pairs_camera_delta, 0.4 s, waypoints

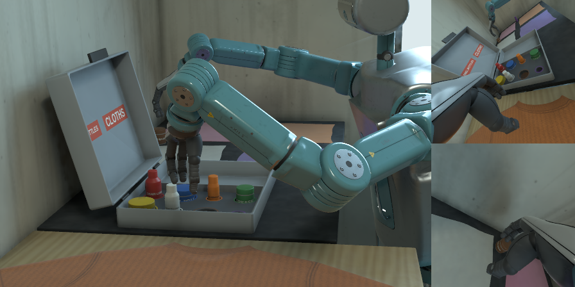R -135 -89 2036, 4 97 25, -87 -9 49, 64, tips 15 7 125, 21 86 125, 4 86 126. L -54 69 1263, 4 97 24, 37 21 -90, 60, tips 15 -9 124, 21 -83 126, 4 -84 126. Base. Camera 540, -3 -97 -25

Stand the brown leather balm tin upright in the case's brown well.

R: position x=-43 y=-3 z=+82 rotation rx=+0.8 ry=+11.2 rz=+3.5 grip=-1 thumb thumb_x=+0 thumb_y=+0 thumb_z=+0 index index_x=+0 index_y=+0 index_z=+0 middle middle_x=+0 middle_y=+0 middle_z=+0 | L: position x=+0 y=+0 z=+0 grip=+1 thumb thumb_x=+0 thumb_y=+0 thumb_z=+0 index index_x=+0 index_y=+0 index_z=+0 middle middle_x=+0 middle_y=+0 middle_z=+0 | base forward=+0 left=+0 turn_left=+0.0
